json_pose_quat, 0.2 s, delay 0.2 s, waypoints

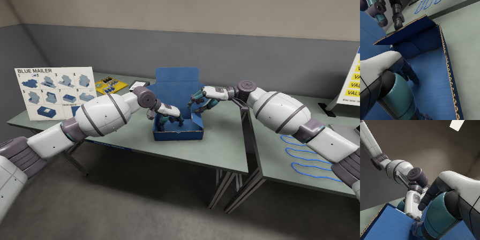R 726 -70 157, -1 70 -71, 0 71 70, 16, tips 21 33 153, 23 84 155, 9 54 93. L 721 43 22, 0 0 -100, -38 92 0, 53, tips 21 -7 153, 21 -106 154, 8 -54 92. Base. Camera 200 0 584, 72 0 -70, 0 -100 0
{"right": {"position": [0.726, -0.070, 0.157], "rotation": [0.004, 0.004, -0.926, -0.378], "gripper": 0.016, "thumb": [0.021, 0.033, 0.153], "index": [0.023, 0.084, 0.155], "middle": [0.009, 0.054, 0.093]}, "left": {"position": [0.721, 0.043, 0.022], "rotation": [0.001, -0.196, 0.981, -0.002], "gripper": 0.053, "thumb": [0.021, -0.007, 0.153], "index": [0.021, -0.106, 0.154], "middle": [0.008, -0.054, 0.092]}, "base": [0.000, 0.000, 0.000]}

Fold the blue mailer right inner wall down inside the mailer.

{"right": {"position": [0.728, -0.065, 0.140], "rotation": [0.004, 0.003, -0.925, -0.380], "gripper": 0.015, "thumb": [0.022, 0.032, 0.153], "index": [0.023, 0.083, 0.154], "middle": [0.009, 0.055, 0.093]}, "left": {"position": [0.721, 0.044, 0.005], "rotation": [-0.002, -0.196, 0.981, 0.009], "gripper": 0.051, "thumb": [0.021, -0.009, 0.153], "index": [0.022, -0.108, 0.155], "middle": [0.009, -0.054, 0.091]}, "base": [0.000, 0.000, -0.001]}
